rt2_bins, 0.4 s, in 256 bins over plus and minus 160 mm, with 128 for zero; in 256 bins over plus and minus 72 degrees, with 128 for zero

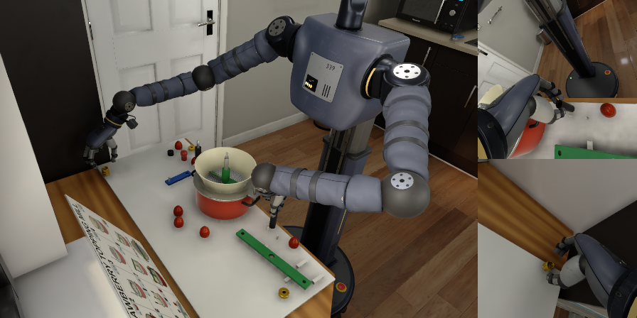R 674 -402 65, 0 0 -100, 100 0 0, 47, tips 15 16 124, 23 78 125, 6 78 125, -10 40 66, -21 39 59. L 341 108 81, 0 0 -100, 86 51 0, 15, tips 15 -30 125, 24 -60 125, 6 -60 126, -10 -41 66, -22 -39 59. Camera 925 634 827, -51 -63 -59, -80 59 6

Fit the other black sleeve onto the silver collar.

0 128 128 128 128 128 128 130 128 128 128 128 128 128 128 128 128 128 128 128 128 128 128 128 128 132 128 128 128 255 129 121 125 128 130 127 128 130 126 128 128 125 129 128 127
